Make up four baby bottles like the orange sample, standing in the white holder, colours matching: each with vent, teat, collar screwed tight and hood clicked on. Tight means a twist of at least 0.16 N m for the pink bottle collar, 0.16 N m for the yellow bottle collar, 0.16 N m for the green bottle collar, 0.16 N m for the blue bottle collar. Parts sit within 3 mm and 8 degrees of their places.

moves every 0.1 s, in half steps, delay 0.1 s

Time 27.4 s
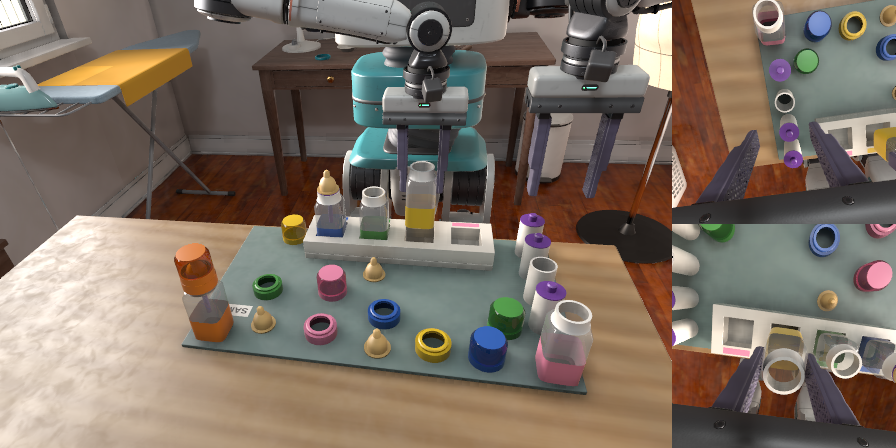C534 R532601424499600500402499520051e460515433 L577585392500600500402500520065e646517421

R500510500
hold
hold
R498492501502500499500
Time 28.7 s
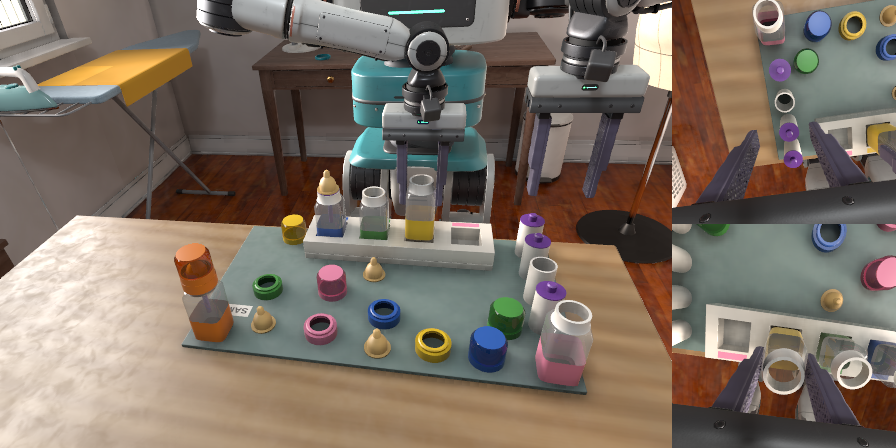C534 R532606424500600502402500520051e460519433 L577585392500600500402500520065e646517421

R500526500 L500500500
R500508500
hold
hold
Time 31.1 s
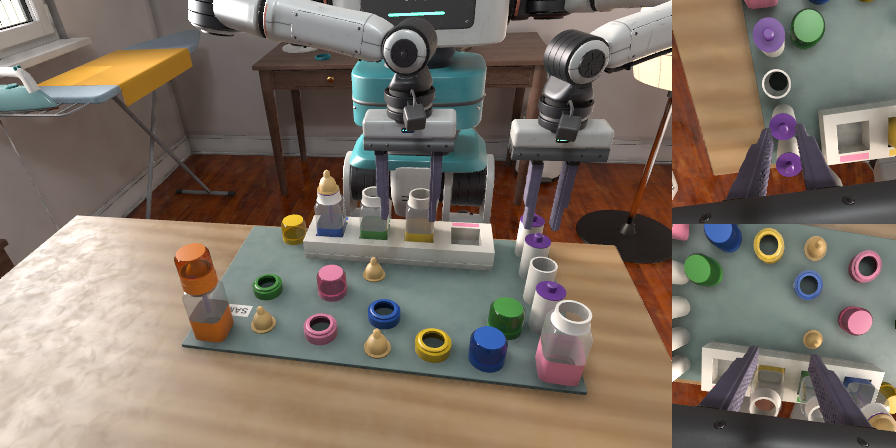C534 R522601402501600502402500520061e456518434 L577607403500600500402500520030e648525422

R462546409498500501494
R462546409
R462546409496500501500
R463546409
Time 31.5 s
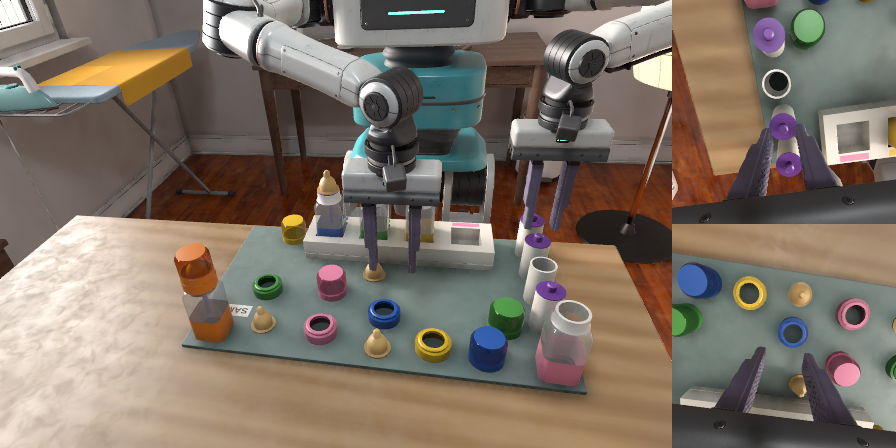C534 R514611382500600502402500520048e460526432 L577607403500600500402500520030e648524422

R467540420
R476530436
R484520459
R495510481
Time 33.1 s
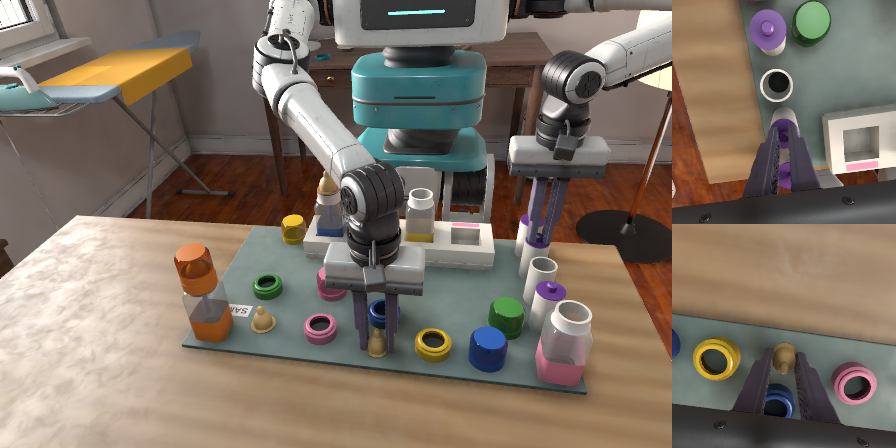C534 R507632365500600500402500520027e476543431 L578614402500600500402500520012e648527421

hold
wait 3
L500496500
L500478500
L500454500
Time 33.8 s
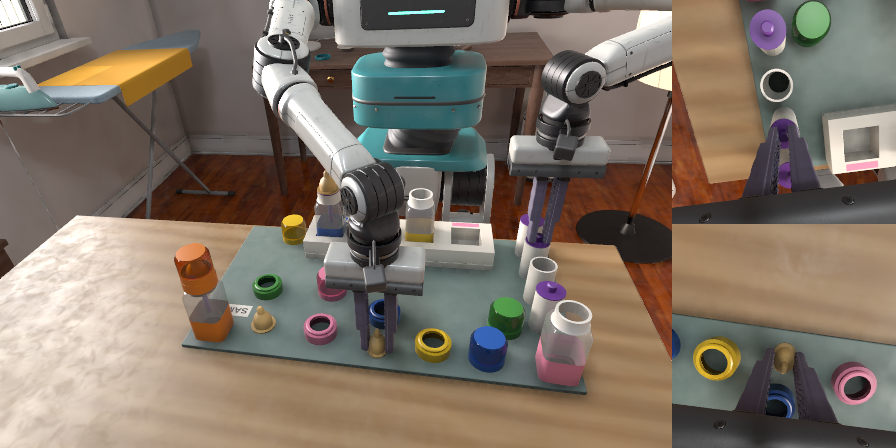C534 R507632365500600500402500520025e476543431 L578614402500600500402500520012e648527421

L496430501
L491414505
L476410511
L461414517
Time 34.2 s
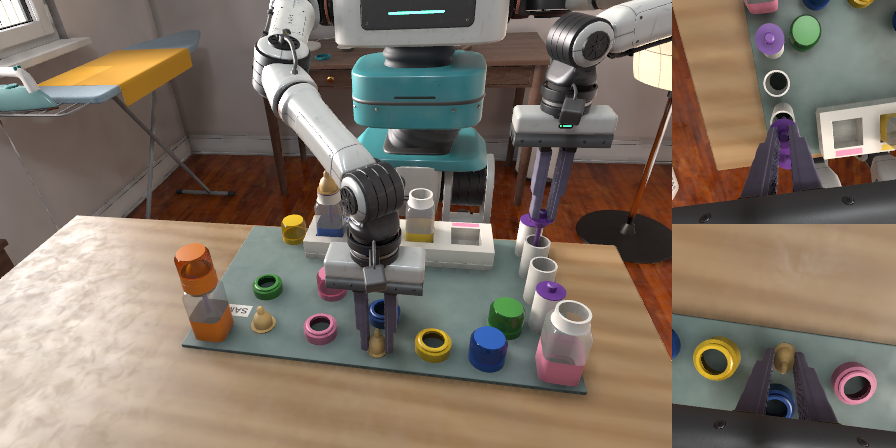C534 R507632365500600500402500520025e476543431 L577599403500600500402500520013e649522423

L447426526e458458477
L434440531e446456472
L423458537e432462467
L415472539e421472464
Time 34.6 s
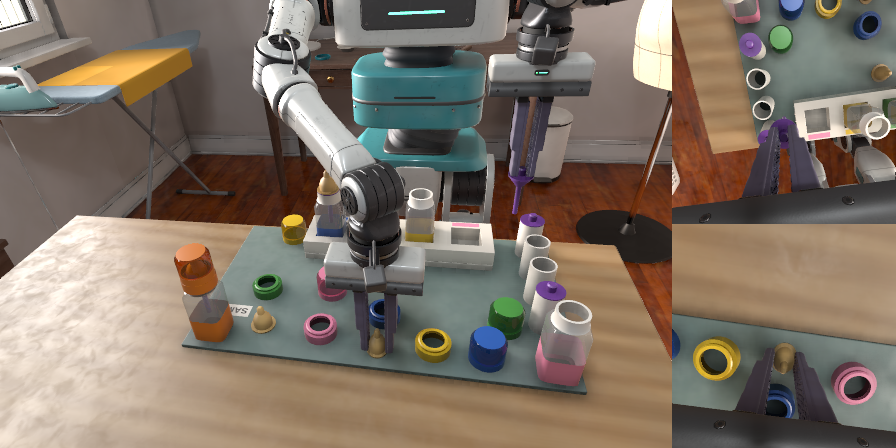C534 R507632365500600500402500520025e476543431 L566583408500600500402500520012e640513418

L412482540e416476468
L410490542e413478473
L412494542e410482478
L417498538e414488483
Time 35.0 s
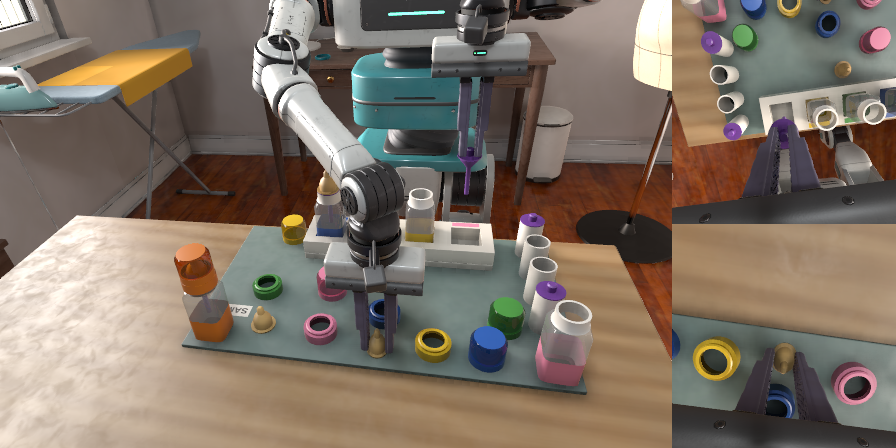C534 R507632365500600500402500520025e476544431 L547579417501600500402501520012e621507411

L434508531e432498488
L456516521e455502494
L479512508
L494504502
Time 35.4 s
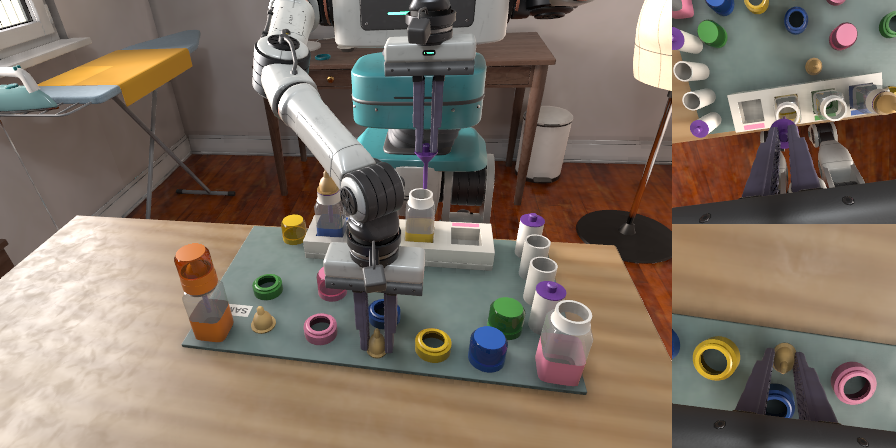C534 R507632365500600500402500520025e476544431 L532580424501600500402501520012e605505408

hold
hold
L500522500
L502548499
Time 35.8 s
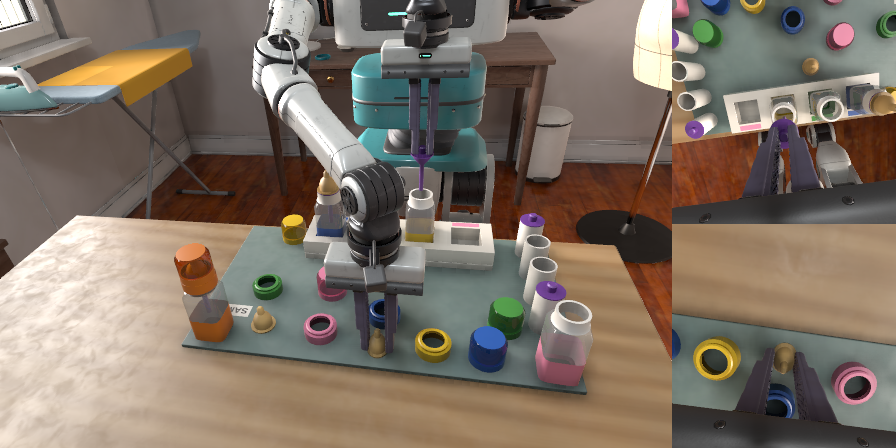C534 R507632365500600500402500520025e476543431 L532580424500600500402500520012e605506408

L502570499
L500576500
L500564500
L500542500
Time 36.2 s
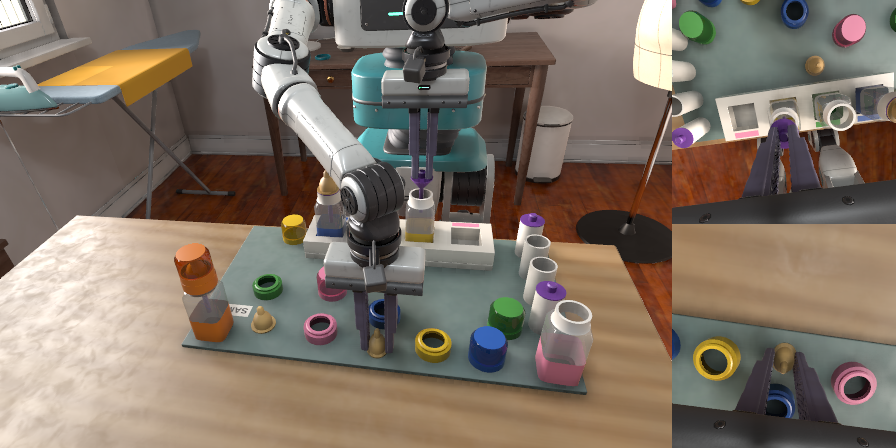C534 R507632365500600500402500520025e476544431 L532594424501600500402500520012e603513406

L500520500
L500506500
hold
hold
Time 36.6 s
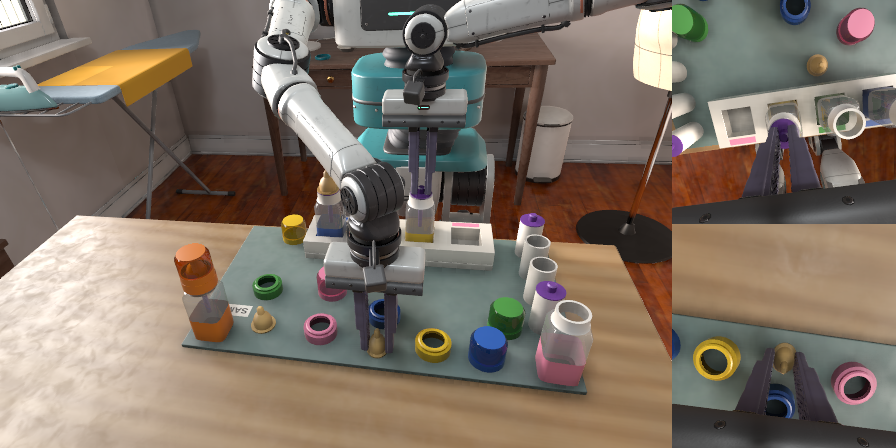C534 R507632365500600500402500520025e476543431 L532600424500600500402500520012e603516405

L500500500500500500515
hold
hold
hold
hold
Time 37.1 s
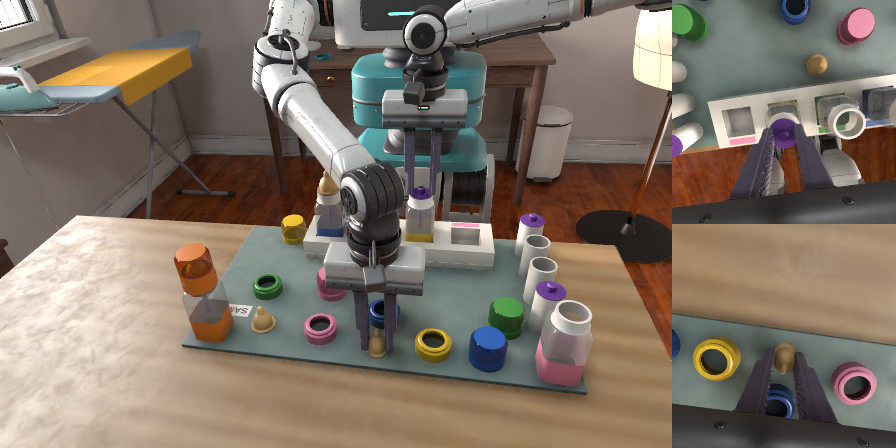C534 R507632365500600500402500520025e476544431 L532600424500600500402500520027e603516405

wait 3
L500496500
L501478498
L505460488
L518458462
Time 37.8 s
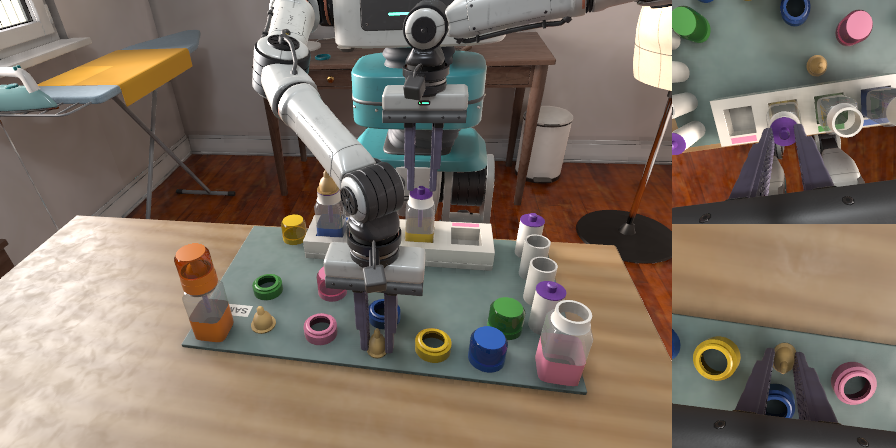C534 R507632365500600500402500520025e476544431 L532597423500600500402500520027e603515405

L533470434500502500500e552486508
L543490419
L544506413500502500511
L545514410
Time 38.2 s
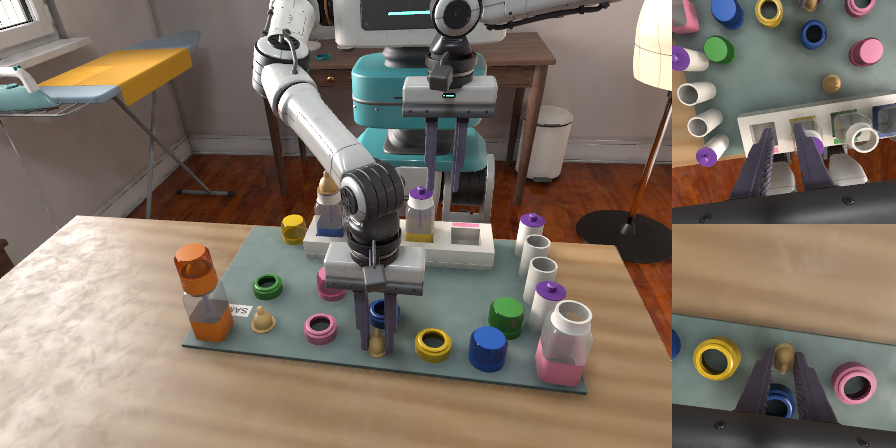C534 R507632365500600500402500520025e476543431 L539592409500600500402500521027e612513407

R500496500 L545514410499500498522
R502476506 L546514412
R506452513 L545514410498502501531
R514434534 L545514410
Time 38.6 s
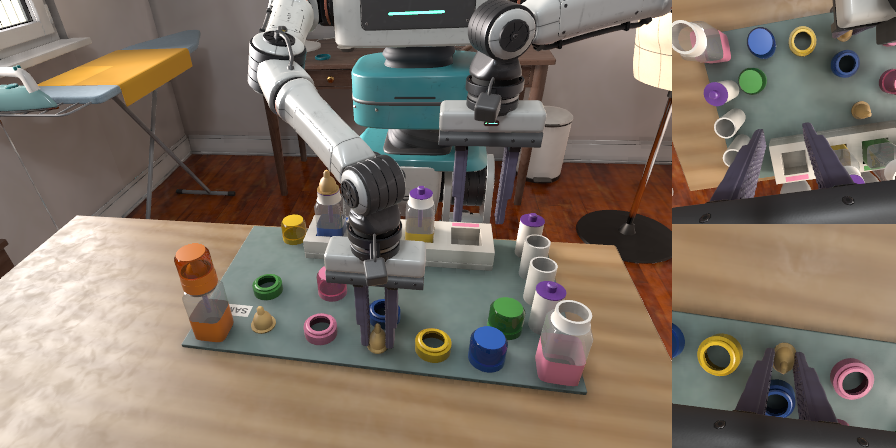C534 R507629366500600500402500520025e474542430 L549595389500600501402500522058e620517408

R524426554 L546514412498502501511e509506502
R528430569502500499500 L546512412e502506499
R533436578 L543510411
R536444581e468446511 L544512413498502499500
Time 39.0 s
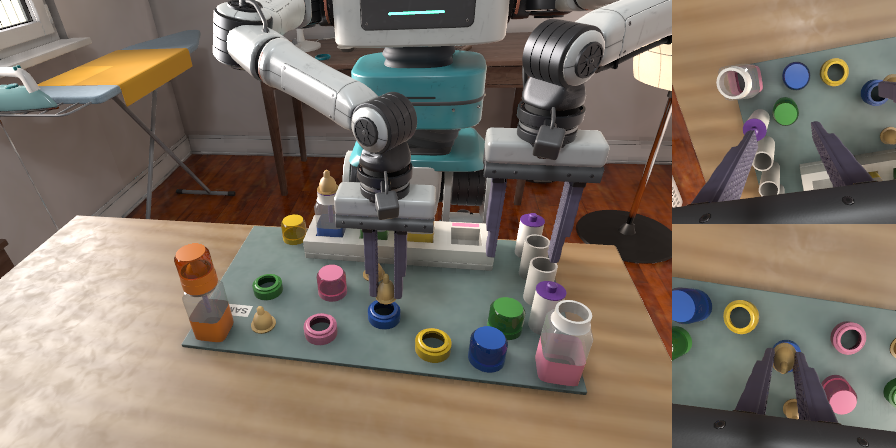C534 R512613378500600499402500520025e463530431 L559598370500600501403499523070e623519409

R537448585e474450512 L540512416
R537450587 L532510430
R537450587 L524508452
R537452587 L511504474
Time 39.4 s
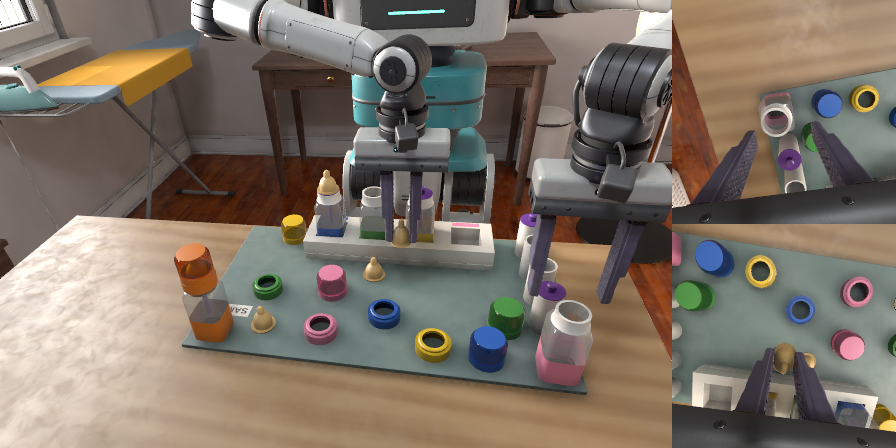C534 R520602397500600499402500520025e457520434 L568600354500600501403500524070e620523407

R537452587
R538458589
R537470587
R530496568
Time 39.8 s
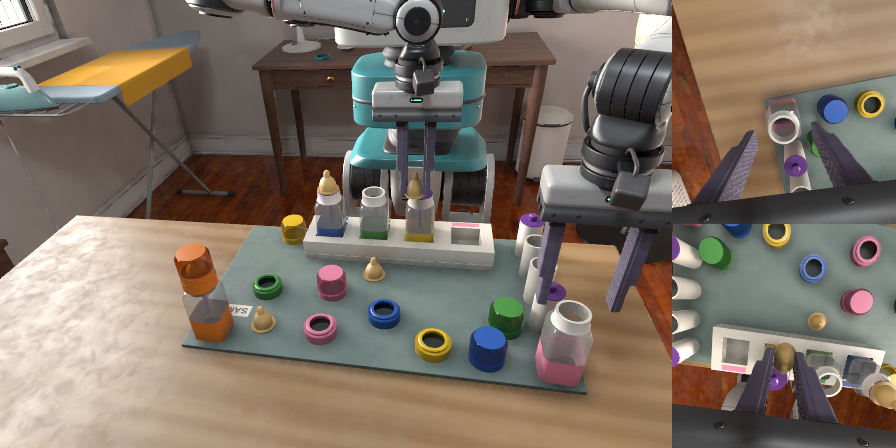C534 R528592416500600499402500520025e456512435 L569600351500600500403500524070e618524407

R518516543
R508516521 L500500500
R504506505
hold
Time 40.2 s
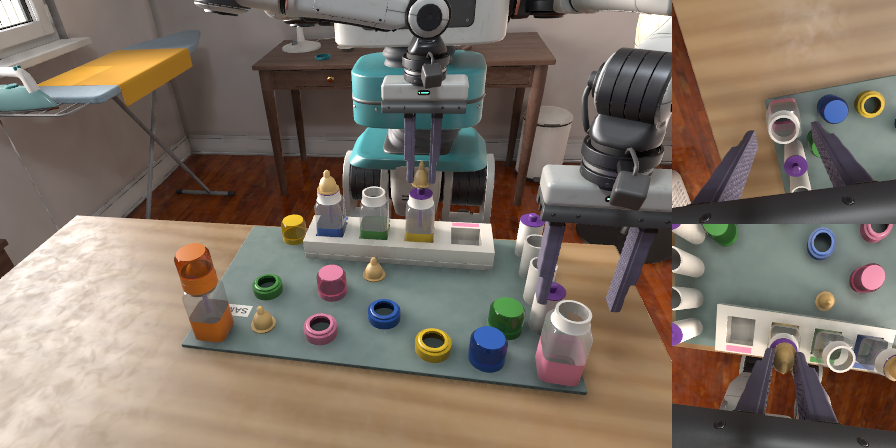C534 R531594424500600500402500520025e459512435 L569600352500600500403500524070e619523407

hold
R500512500e500500500 L499516498
R500522500e506502498 L499536498
R500524500e503508497 L500556500
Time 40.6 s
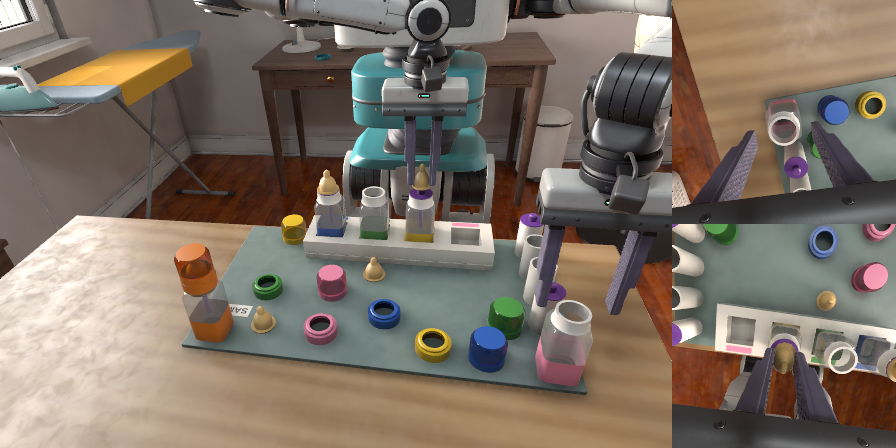C534 R532596424500600500402500520025e459512434 L569603351500600500403500524070e619524407

R499520498 L502564499500502500500
R500518500 L502560499
R500506500500500500496 L499546498
L498522501
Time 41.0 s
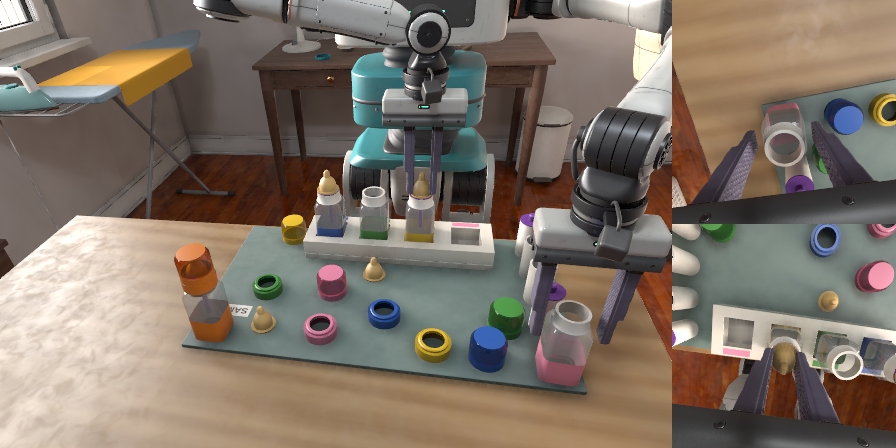C534 R532599424500600500402500520028e460514434 L569615351500600500403500525070e617530406

L500506500
hold
L500500500
R500500500500500500504
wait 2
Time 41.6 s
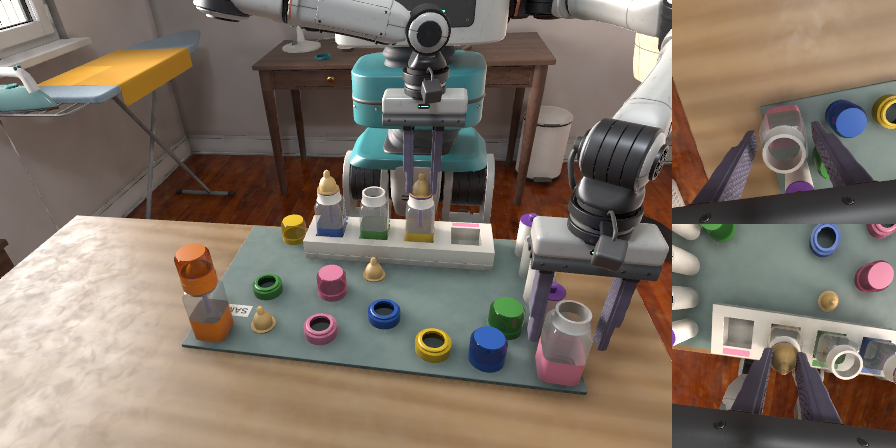C534 R532599424500600500402500520030e459514434 L569617351500600500403500525070e617532406

R500500500500500500512 L500500500500500500460
L500502500500500500460
L500502500500500500460
hold
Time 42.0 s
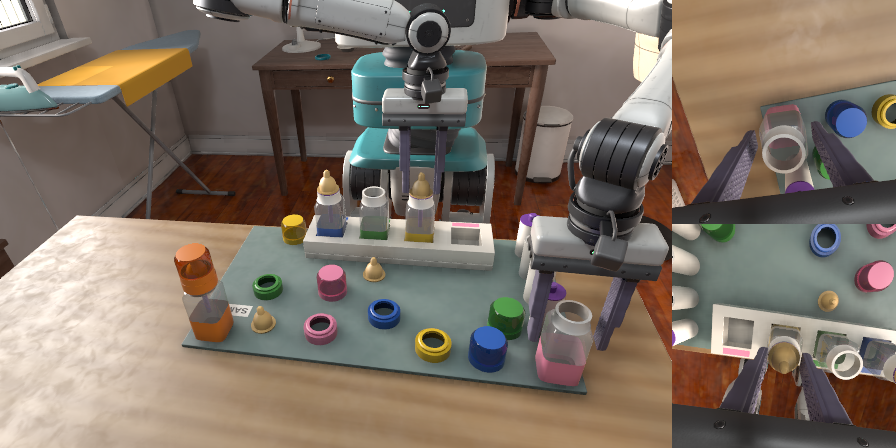C534 R532599424500600500402500520042e459514434 L569617351500600500403500525070e617532406

hold
R500496500 L500500500500500500460
R499476498 L500500500500500500460
R498454492 L500500500500500500490
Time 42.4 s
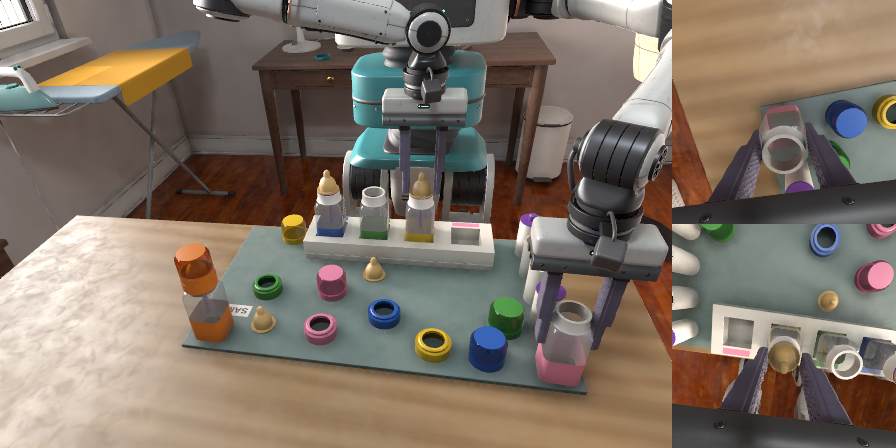C534 R532599424500600500402500520042e459513434 L569617351500600500403500525051e617532406

R487450470 L500500500500500500490
R474464447500500500506 L500496500500500500490
R466506433 L500476500
R463548427500500500515 L500450500
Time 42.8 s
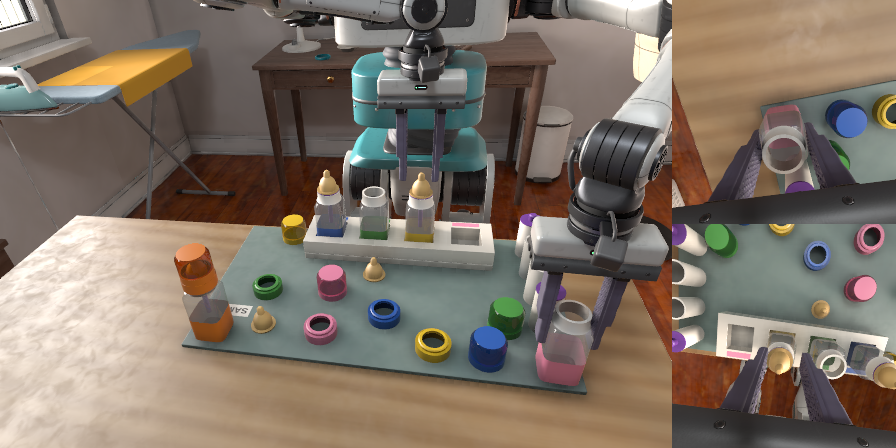C534 R529590418500600500402500520042e457510436 L569617351500600500403500525051e617532406

R465568427 L498424507
R465570427500500500511 L495410520
R465570427 L489414543502498499500
R465570427498500501500 L485430565
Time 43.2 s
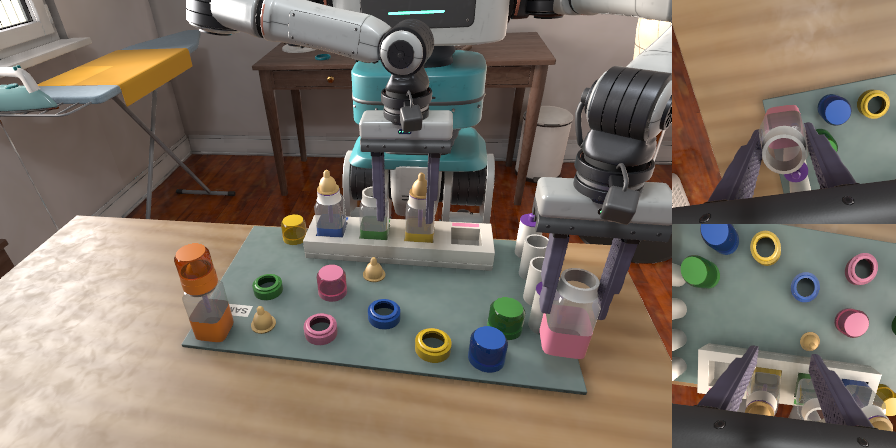C534 R521602402500600501402500520067e455519434 L568602353500600499403500525051e620524407

R465572427 L482456584e534468515
R468570430 L479482595502498499500e532474516
R474560445 L477504600
R483546463496500501503 L477514600502498501500
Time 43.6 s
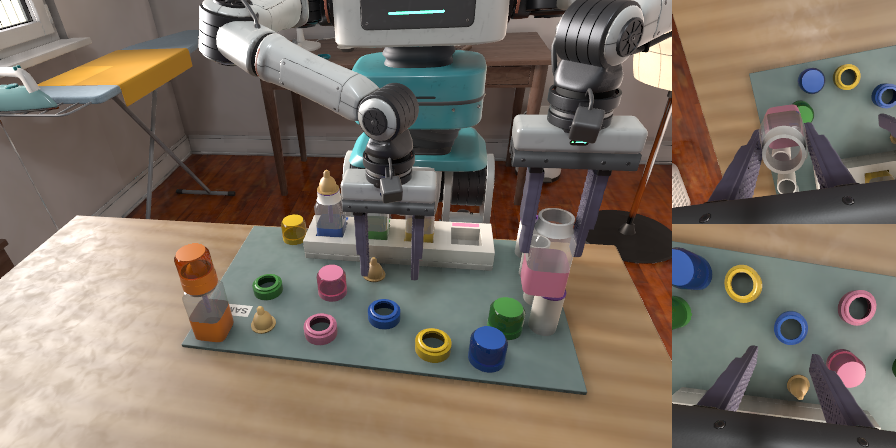C534 R513618386500600501402500520067e458530433 L564592370500600499403501523051e627517411

R493524481 L477520602502498501500
L477520602
R499500498 L475522603502498499500
L475522601
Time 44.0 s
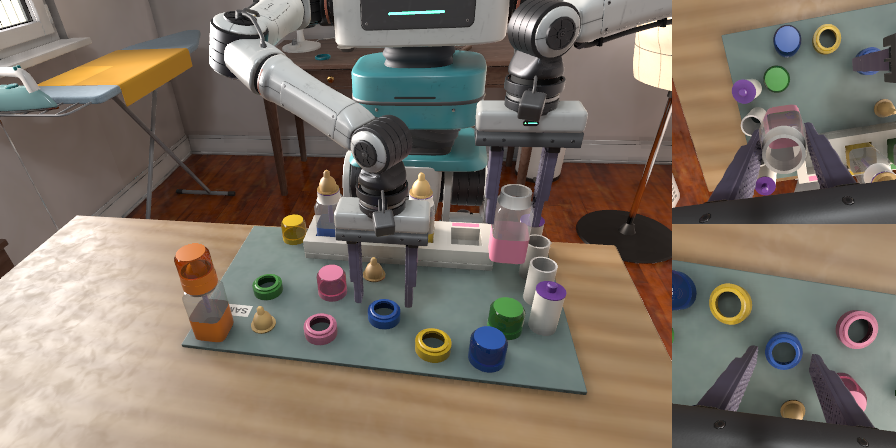C534 R511624381500600500402500520070e460534432 L559595392500600499402500522051e631517412

L476526598502498501500e481500493
L478528591502498501500
L485528571
L488528547
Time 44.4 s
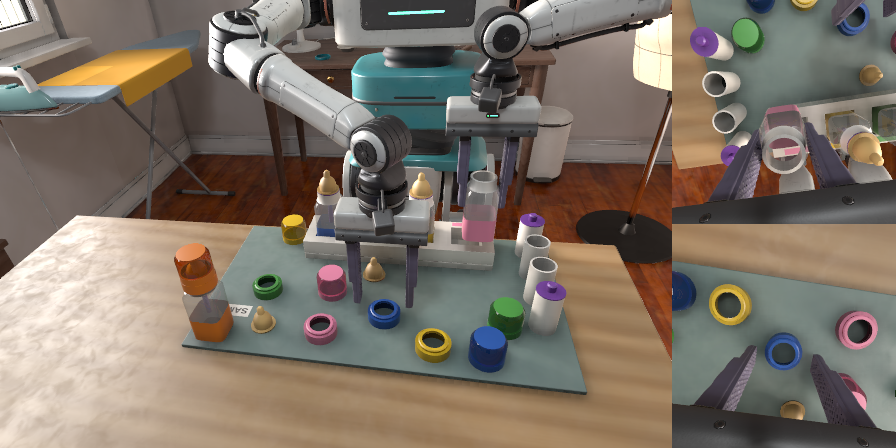C534 R511624381500600500402500520070e460534432 L554601413500600499402500521051e627517410

L495518524
hold
hold
hold
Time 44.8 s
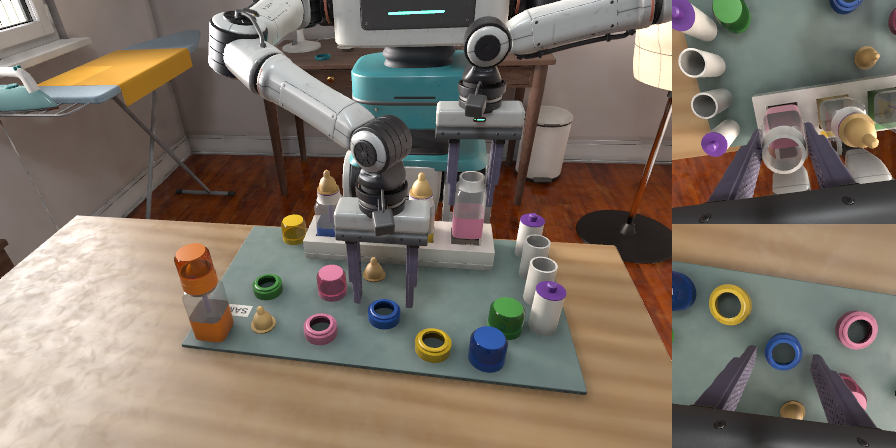C534 R511624381500600500402500520070e460534432 L552604419500600500402500521051e625519409

R502514499 L500516500
R502530499 L500534500
R500538500 L500544500
R498536501502500499460 L500544500
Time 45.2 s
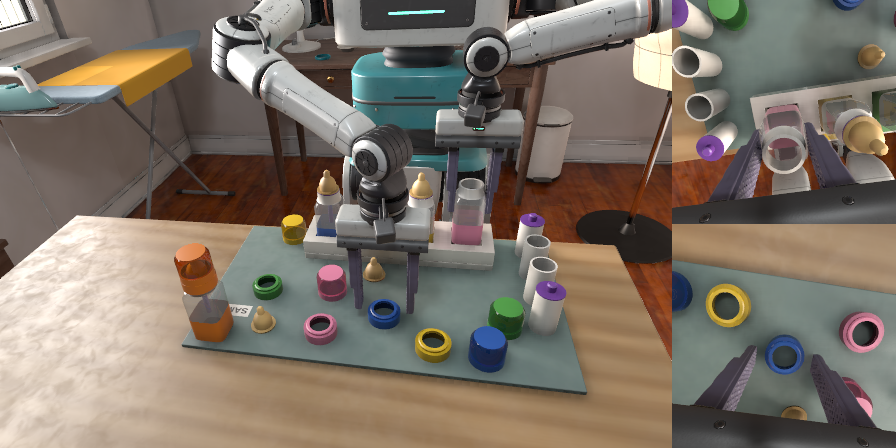C534 R511628381500600500402500520070e461536432 L552609420500600500402500520051e624521409

R500522500500500500460 L500528500
R502508501500500500460 L500508500
hold
R500500500
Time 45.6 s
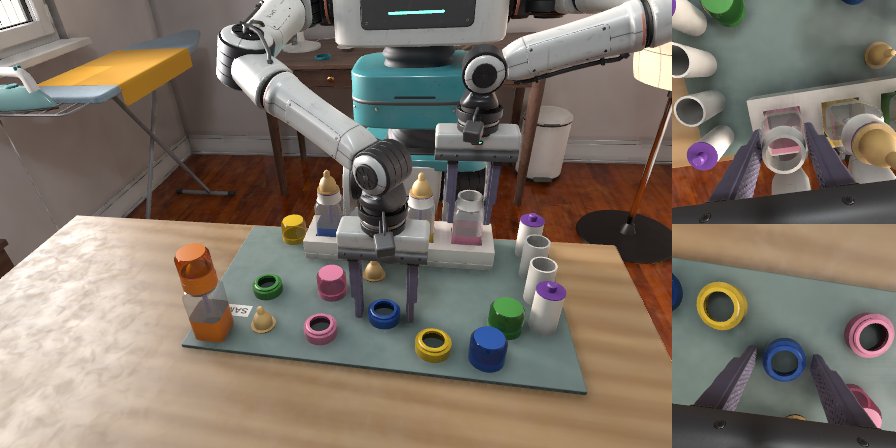C534 R511632381500600500402500520064e462539432 L552614420500600500402500520051e624525408

R499500498500500500460
R500500500500500500490
R500500500500500500490
R500500500500500500490
hold
R501496502
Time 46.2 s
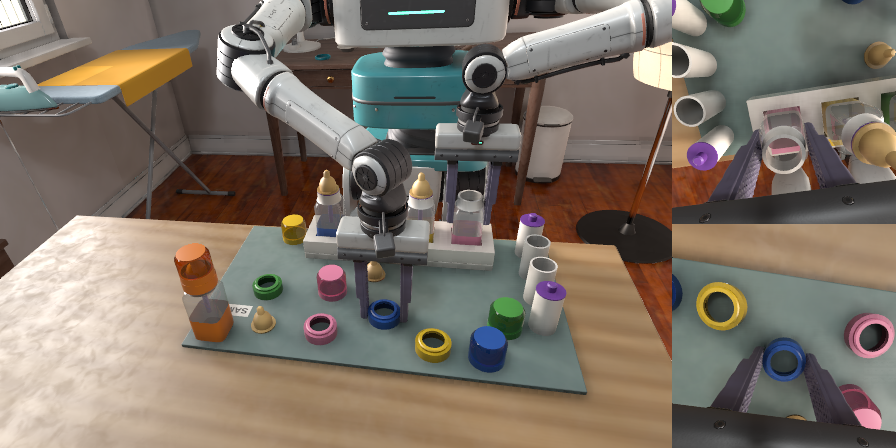C534 R511632381500600500402500520052e462539432 L552614420500600500402500521051e624525408

R497478505500496500500
R493454512500492500500
R488434530500484500500e457450510
R480424547500476500500e444440516 Le500498500
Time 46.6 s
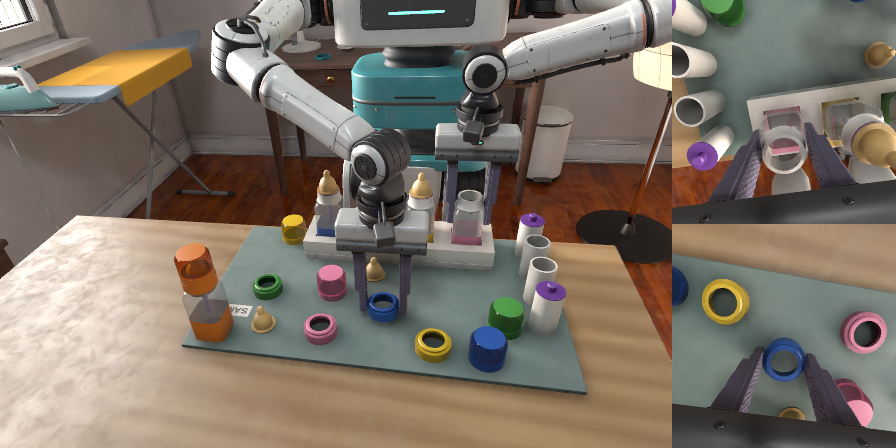C534 R511627382500600500401500517052e460536432 L552614420500600500402500521051e624525408

R474424562502470499500e440442523
R472428568502466499500
R470432571502464501500
R469434573502462501500
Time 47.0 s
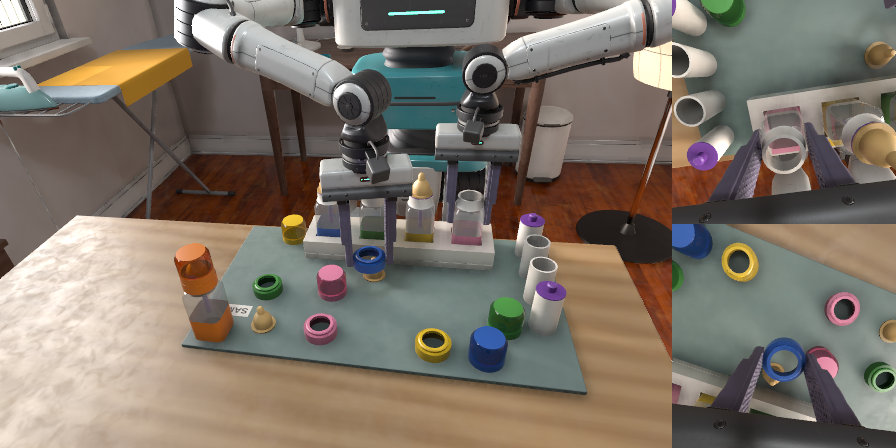C534 R505611395500600499400500496052e446523438 L553614420500600500402500521051e624525408

R471434575502462501500
R470436575502462501500
R470436575504460501500
R468438578504460499500
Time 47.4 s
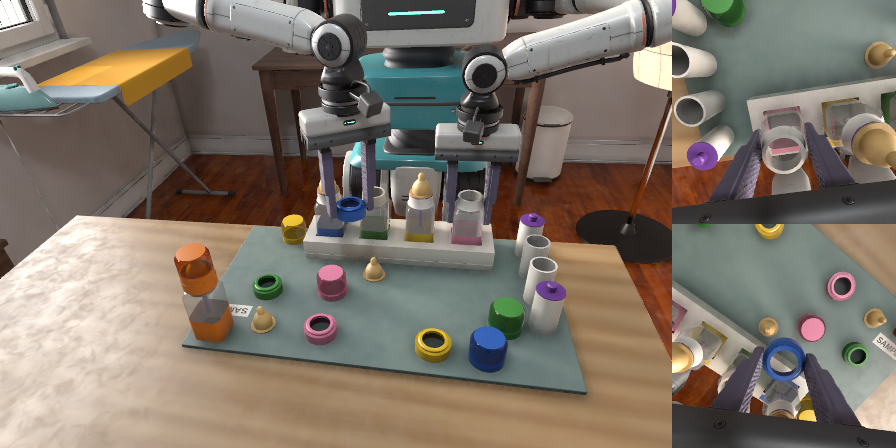C534 R499596411500600499405499468052e434515447 L553614420500600500402500521051e624525408

R467446580502460499500
R466460578502460501500
R475490559502468501500
R487518535502480501500e484504517
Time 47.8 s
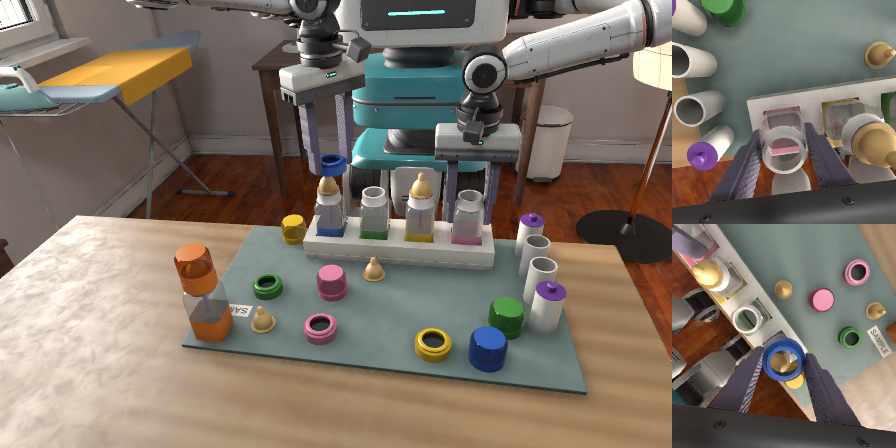C534 R492585427500600499419499441052e423511458 L552614420500600500402500521051e624525408

R494520516
R499508504
hold
hold
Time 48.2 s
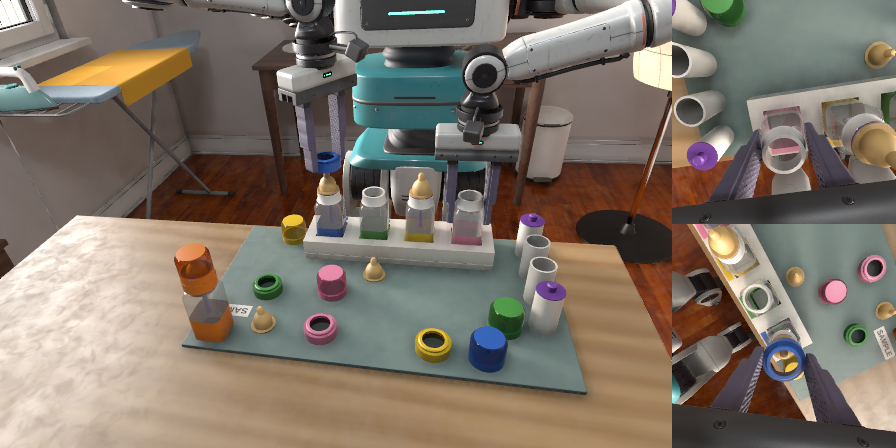C534 R490587432500600500425500434052e421511461 L552614420500600500402500521051e624525408

R498522501 L500502500500500500514
R498542501
R498548501
R500546500
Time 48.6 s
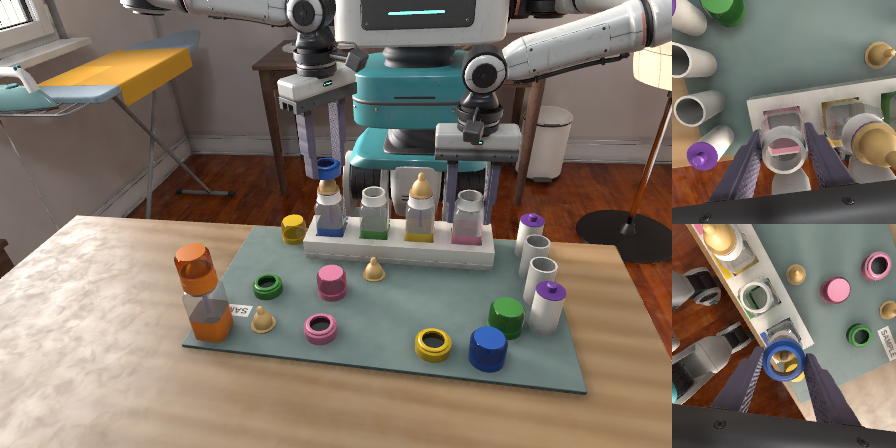C534 R490592432499600500425500434052e421514460 L552614420500600500402500521051e624525408

R500540500
R500532500 L500496500
R500518500 L500472500
L500446500
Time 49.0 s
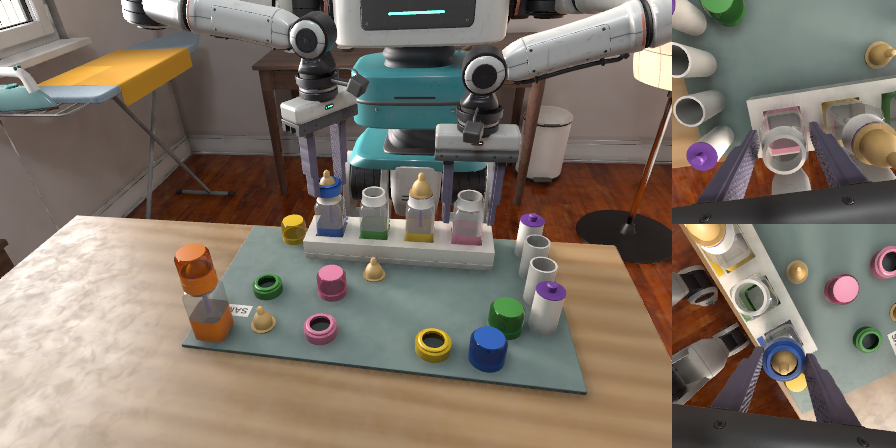C534 R490601433500600500425500434052e421518459 L552614420500600500402500521065e624525408

L499420498
R500504500 L504406491e516448514
L516432460e528464517
L527472428502500499489e532488516
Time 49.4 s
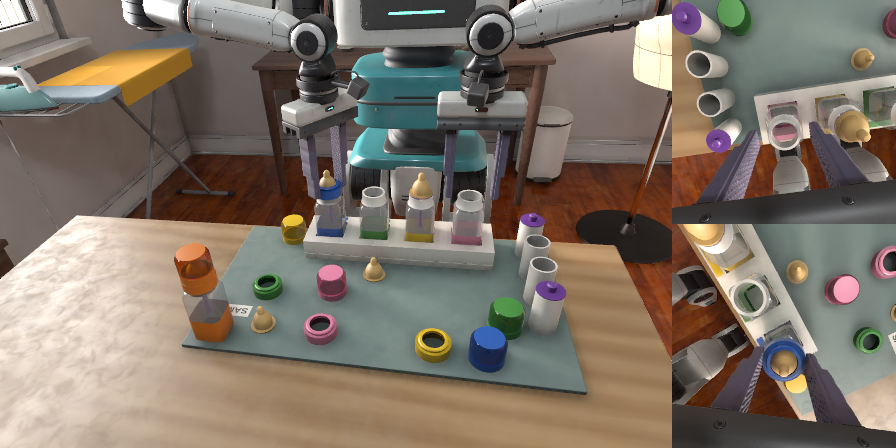C534 R490601432499600500425500434052e421519458 L553598419500600499402500521065e626516410

L536506409e530512512
L539526404500498500474
L538536402
L538538402498500499478
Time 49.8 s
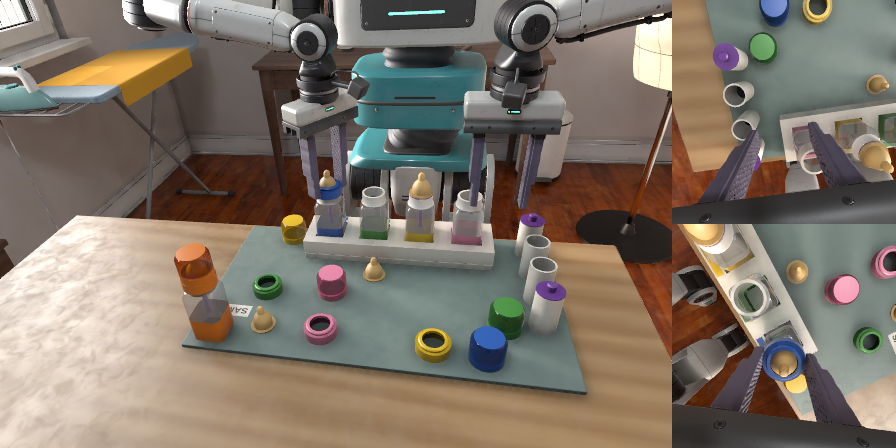C534 R490601432499600500425499434052e421519458 L560597401500600501402499520052e633517413

L538536402
L538534406
L530530423
L521522442
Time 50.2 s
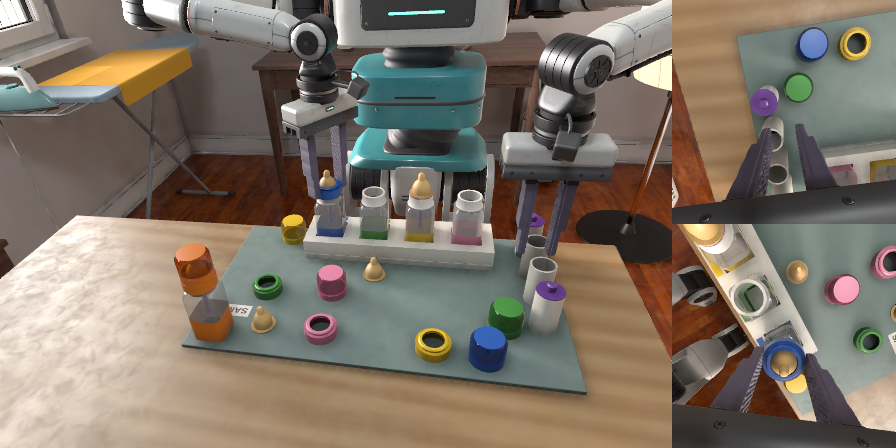C534 R490601432499600500425499434052e421519458 L568604380500600501402500520030e634523413

L512510468
hold
hold
L498502501500500500500
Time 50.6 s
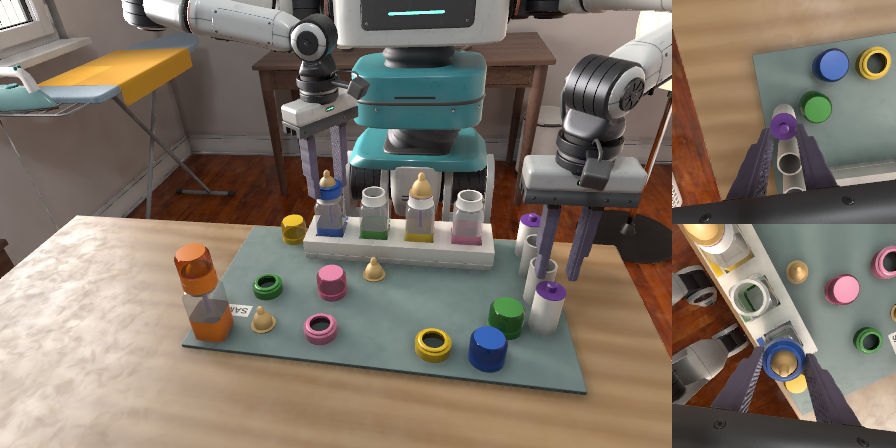C534 R490601432499600500425499434052e421519458 L572607372500600500402500520030e633525412

L500502500
hold
R500504500500508500500 L500502500
R500504500499544498500e501494502 L500512500
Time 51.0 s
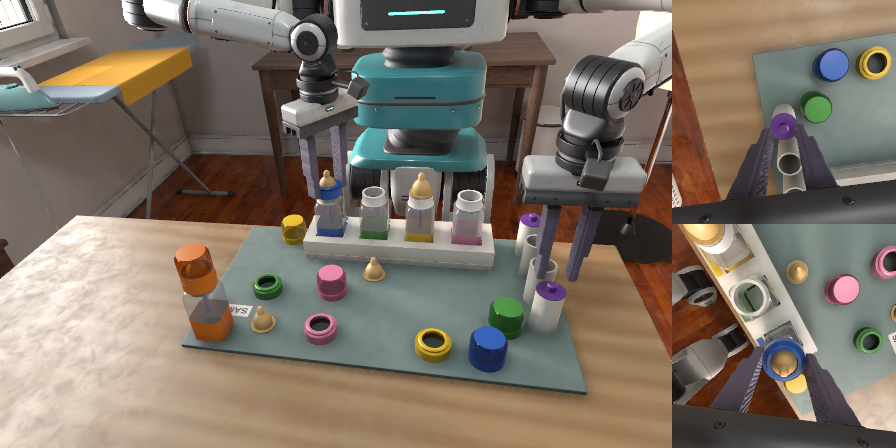C534 R490601432499600500425499434052e421519458 L572607372500600500402500520030e633525412

R500504500499584498500 L500522500
R500504500500604500500 L499526498e495504497
R500504500500608500500 L499526498500500500470
R500504500499608498500 L500518500
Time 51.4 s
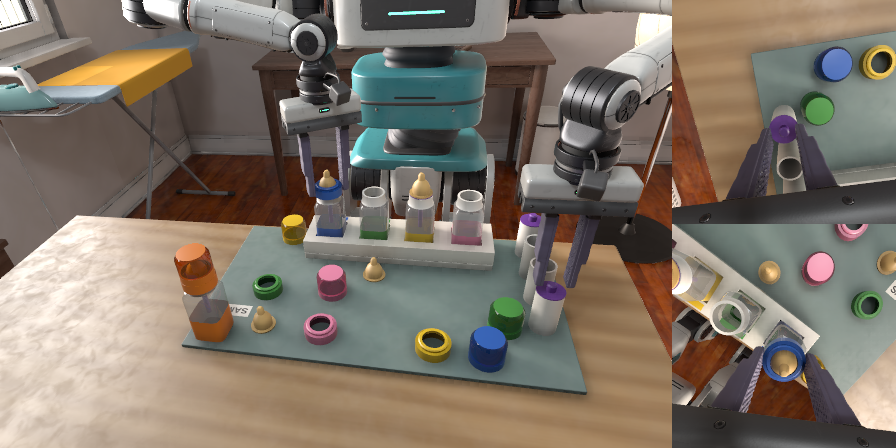C534 R490601432499600500402499480052e421518458 L572611372500600500402500520030e633526412

R500504500499608498500 L500508500
R502502499500608500500e503496497
R502502499500608500500
R502502499499608498500
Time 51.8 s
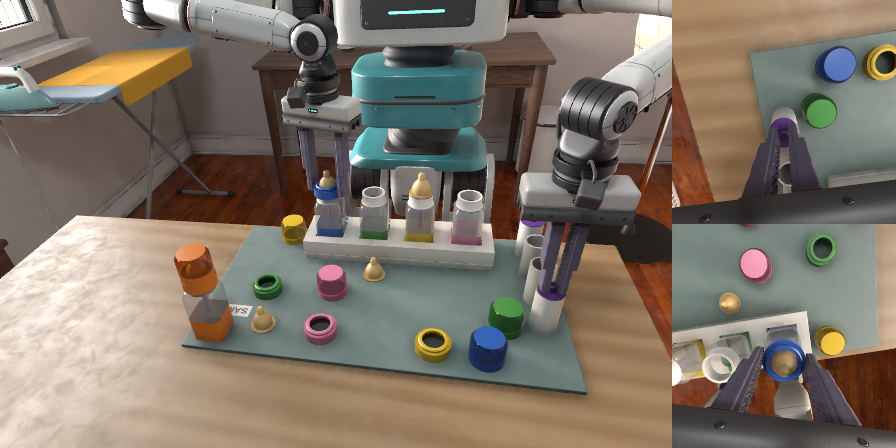C534 R490601433499600500418499557052e421518458 L572614372500600500402500520012e632527412

R500502500499608498500e501500502
R500502500499606498500
R502502499500606500500e500496500
R501502498500608500500
